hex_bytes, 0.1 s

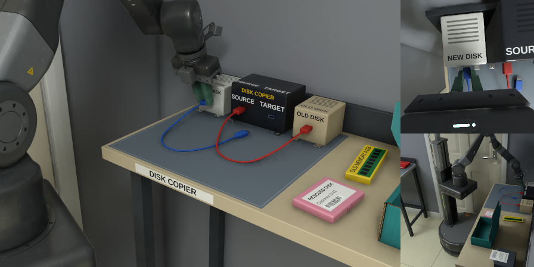R 13 408 1093, 22 93 28, 78 0 -62, 17. Camera 454, 0 42 91, 100 0 0

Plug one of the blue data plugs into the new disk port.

8247FC80D800800800FFF
